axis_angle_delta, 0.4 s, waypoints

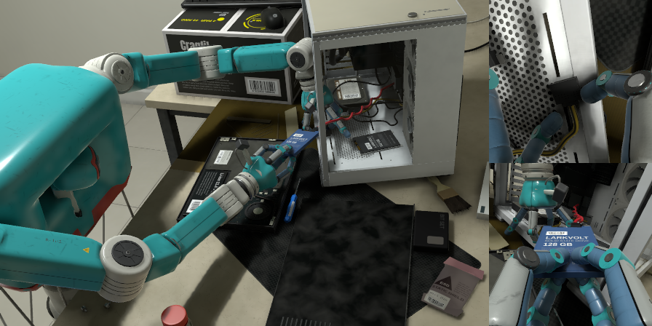R 470 316 105, 39 92 6, 81 -31 -49, 7, tips 0 -10 122, 10 0 122, 0 10 122, -10 0 122. L 507 509 34, 25 -13 -96, -58 -81 -4, 27, tips 0 21 110, 93 0 111, 0 -19 110, -96 0 109. Camera 906 -751 936, -37 72 -59, 92 36 -14

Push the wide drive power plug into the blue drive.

right position: 0.0 0.0 0.0; rotation: 0.82 -0.50 -0.29 0.1; gripper: 0.0; thumb: 0.0 1.6 -1.0; index: -3.2 0.3 -3.0; middle: 0.0 -3.1 -2.7; ring: 2.7 0.3 -2.0
left position: 0.0 -0.3 -0.2; rotation: -0.14 0.51 -0.85 3.8; gripper: 2.6; thumb: 0.0 0.0 0.2; index: 0.3 0.0 -0.3; middle: 0.0 -0.2 0.2; ring: -0.1 0.0 0.0
